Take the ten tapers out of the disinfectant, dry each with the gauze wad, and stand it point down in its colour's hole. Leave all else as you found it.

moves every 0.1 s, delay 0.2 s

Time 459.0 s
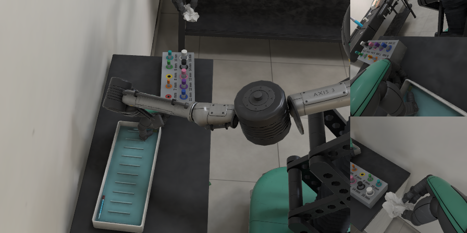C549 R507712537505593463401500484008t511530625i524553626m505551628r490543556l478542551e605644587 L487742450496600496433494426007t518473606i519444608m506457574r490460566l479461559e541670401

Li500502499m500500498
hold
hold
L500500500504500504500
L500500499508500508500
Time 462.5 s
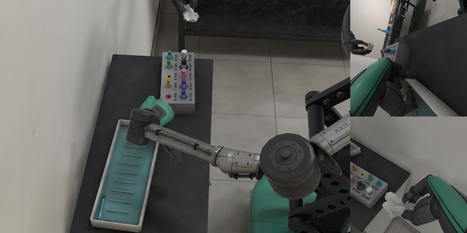C549 R507712537506593463401500484008t511530625i524553626m505551628r490543556l478542551e605644587 L486739451469588535436508423004t519469607i519444609m507457571r490459563l479460557e551676375

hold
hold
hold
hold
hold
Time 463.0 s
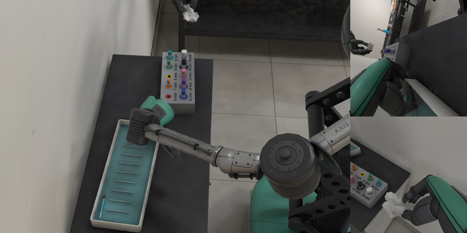C549 R507712537506593463401500484008t511530625i524553626m505551628r490543556l478542551e605644587 L486739451469588535436508423004t519469607i519444609m507457571r490459563l479461557e551676375

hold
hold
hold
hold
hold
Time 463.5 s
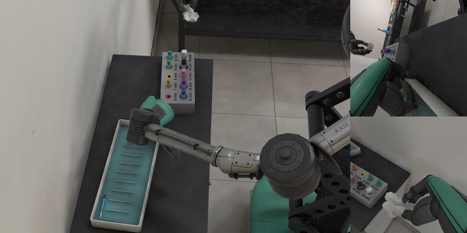C549 R507712537506593463401500484008t511530625i524553626m505551628r490543556l478542551e605644587 L486739451469588535436508423004t519469607i519444609m507457571r490459563l479461557e551676375

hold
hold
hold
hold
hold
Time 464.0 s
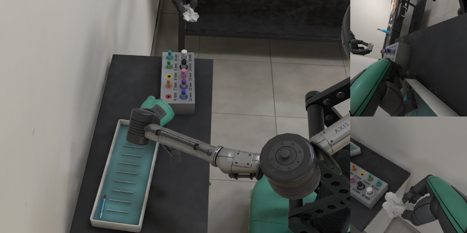C549 R507712537506593463401500484008t511530625i524553626m505551628r490543556l478542551e605644587 L486739451469588535436508423004t519469607i519444609m507457571r490459563l479461557e551676375

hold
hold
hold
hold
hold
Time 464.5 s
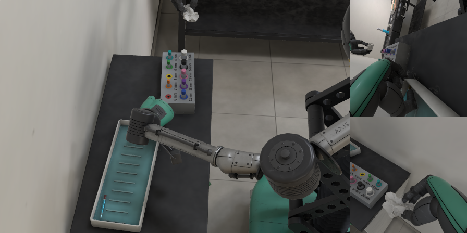C549 R507712537506593463401500484008t511530625i524553626m505551628r490543556l478542551e605644587 L486739451469588535436508423004t519469607i519444609m507457571r490459563l479461557e551676375

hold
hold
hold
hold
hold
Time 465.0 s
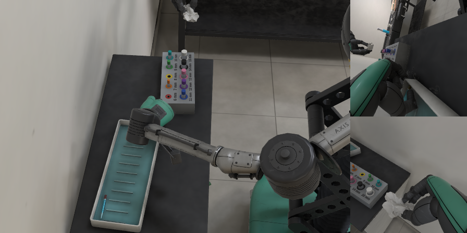C549 R507712537506593463401500484008t511530625i524553626m505551628r490543556l478542551e605644587 L486739451469588535436508423004t519469607i519444609m507457571r490459563l479461557e551676375

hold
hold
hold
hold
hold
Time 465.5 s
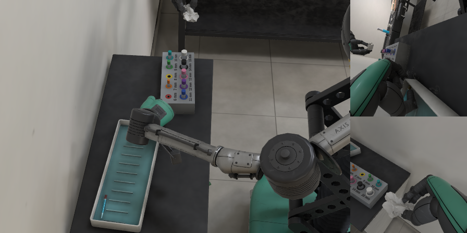C549 R507712537506593463401500484008t511530625i524553626m505551628r490543556l478542551e605644587 L486739451469588535436508423004t519469607i519444609m507457571r490459563l479461557e551676375

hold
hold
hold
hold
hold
